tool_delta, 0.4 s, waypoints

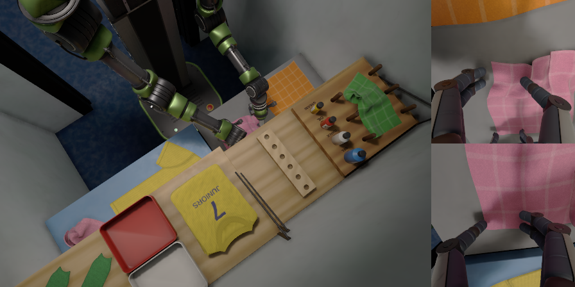R 42 1371 302, 1 100 -2, 54 -3 -84, 55, tips 0 -37 146, 12 35 147, -12 36 147. L 193 1373 391, 0 100 0, 34 0 -94, 58, tips 0 38 145, 12 -37 147, -12 -37 146. Base. Camera 1376, 0 98 19, 100 0 0

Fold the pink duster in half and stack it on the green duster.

R501503501501500500501t500500500i500500500m500501500 L501509499501500500497t500499500i500501500m500502500
